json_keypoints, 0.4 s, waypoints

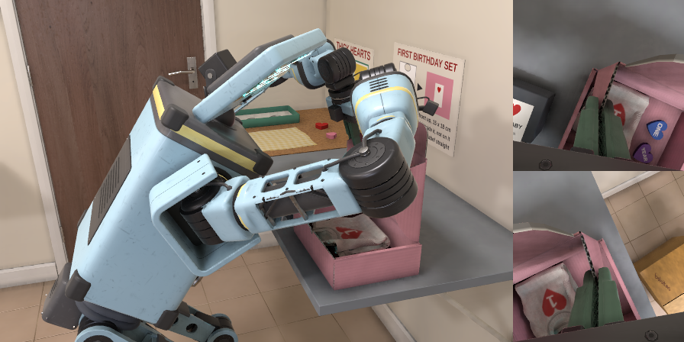R 507 -210 252, 29 -7 -96, -22 -98 1, 3. L 506 39 252, 29 5 -95, 20 -98 0, 3. Base. Camera -28 -1101 672, 21 90 -37, 97 -24 -4
{"right": {"points": [472.2, -200.9, 366.5, 509.1, -198.7, 251.7, 504.1, -221.1, 252.0]}, "left": {"points": [470.5, 32.8, 366.2, 507.8, 27.9, 251.7, 503.2, 50.8, 251.6]}, "base": [0.0, 0.0, 0.000]}

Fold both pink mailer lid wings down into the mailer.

{"right": {"points": [472.2, -200.8, 366.4, 509.7, -199.0, 251.8, 503.7, -222.8, 252.1]}, "left": {"points": [470.3, 30.2, 366.2, 508.2, 27.3, 251.8, 502.4, 51.1, 251.9]}, "base": [-0.9, 0.8, 0.000]}
